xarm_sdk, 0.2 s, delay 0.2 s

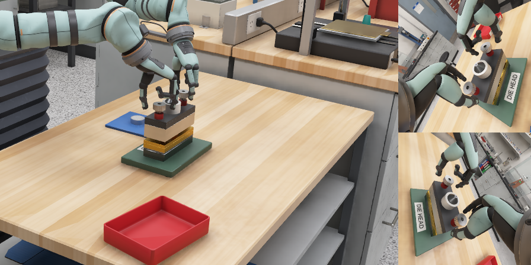R 609 -77 144, 0 0 -100, 80 60 0, 30, tips 13 10 105, 12 69 106, 6 36 62. L 611 34 145, 0 0 -100, -86 50 0, 30, tips 13 -10 105, 13 -68 106, 6 -36 62. Base. Camera 1242 -1230 619, -39 84 -38, 89 45 8
right.set_servo_cartesian([608.6, -76.8, 143.6, 179.9, -0.2, 126.8])
right.set_gripper_position(316)
right.move_thumb(12.8, 10.2, 104.7)
right.move_index(12.4, 69.2, 105.7)
right.move_middle(5.6, 36.2, 61.9)
left.set_servo_cartesian([611.5, 33.7, 144.8, 180.0, -0.1, -120.2])
left.set_gripper_position(317)
left.move_thumb(13.1, -9.6, 104.8)
left.move_index(12.5, -68.2, 105.6)
left.move_middle(5.5, -36.2, 62.1)
base.move(0.0, 0.0, 0.0)

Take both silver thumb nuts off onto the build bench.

right.set_servo_cartesian([609.1, -76.8, 141.8, 179.9, -0.2, 126.8])
right.set_gripper_position(237)
right.move_thumb(12.8, 15.2, 104.7)
right.move_index(12.4, 63.5, 105.7)
right.move_middle(5.5, 36.2, 62.0)
left.set_servo_cartesian([612.3, 34.6, 142.0, 180.0, -0.1, -120.2])
left.set_gripper_position(237)
left.move_thumb(13.0, -15.0, 104.9)
left.move_index(12.5, -63.2, 105.6)
left.move_middle(5.5, -36.2, 61.9)
base.move(0.0, -0.1, 0.0)
